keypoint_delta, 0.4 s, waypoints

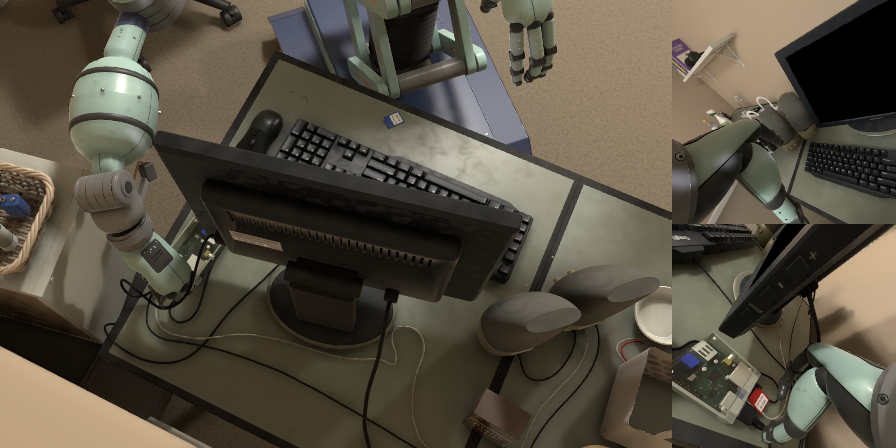R -279 1189 337, -21 96 -18, 80 7 -60, 26, tips 16 3 125, 21 42 112, 7 45 62, -10 43 56. L 210 910 604, 0 100 0, -33 0 94, 96, tips 15 12 123, 21 -106 124, 4 -106 125, -13 -107 122. Camera 1240, -2 94 35, 100 2 0

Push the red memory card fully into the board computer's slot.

R497500495508505510514503503t502514491i497530497m500499508r500498507 L500500500
